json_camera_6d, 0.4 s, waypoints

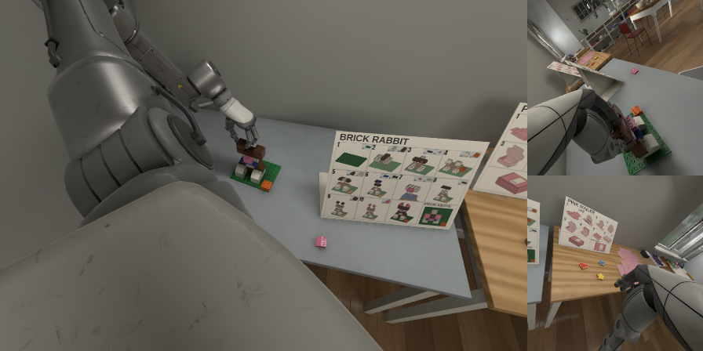R 658 299 294, 0 57 82, 83 -46 32, 104, tips 9 -10 133, 25 112 135, 7 113 135, -11 113 131. L -73 -115 826, 0 58 81, -92 -33 23, 25, tips 15 -30 134, 26 -71 135, 6 -71 135, -11 -47 60. Base. Head 55 55. Camera 768, 0 -57 -82
{"right": {"position": [0.658, 0.299, 0.294], "rotation": [-0.558, -0.680, 0.476, 0.830, -0.458, 0.319], "gripper": 0.104, "thumb": [0.009, -0.010, 0.133], "index": [0.025, 0.112, 0.135], "middle": [0.007, 0.113, 0.135], "ring": [-0.011, 0.113, 0.131]}, "left": {"position": [-0.073, -0.115, 0.826], "rotation": [-0.402, 0.746, -0.530, -0.916, -0.327, 0.234], "gripper": 0.025, "thumb": [0.015, -0.030, 0.134], "index": [0.026, -0.071, 0.135], "middle": [0.006, -0.071, 0.135], "ring": [-0.011, -0.047, 0.060]}, "base": [0.000, 0.000, 0.000], "head": [0.959, 0.961]}

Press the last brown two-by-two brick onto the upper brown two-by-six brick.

{"right": {"position": [0.658, 0.299, 0.294], "rotation": [-0.558, -0.683, 0.472, 0.830, -0.458, 0.319], "gripper": 0.104, "thumb": [0.009, -0.010, 0.133], "index": [0.025, 0.112, 0.135], "middle": [0.007, 0.113, 0.135], "ring": [-0.011, 0.113, 0.131]}, "left": {"position": [-0.071, -0.114, 0.828], "rotation": [-0.402, 0.752, -0.523, -0.916, -0.329, 0.230], "gripper": 0.011, "thumb": [0.018, -0.071, 0.115], "index": [0.022, -0.048, 0.127], "middle": [0.006, -0.050, 0.126], "ring": [-0.011, -0.047, 0.060]}, "base": [0.000, 0.000, 0.000], "head": [0.958, 0.961]}
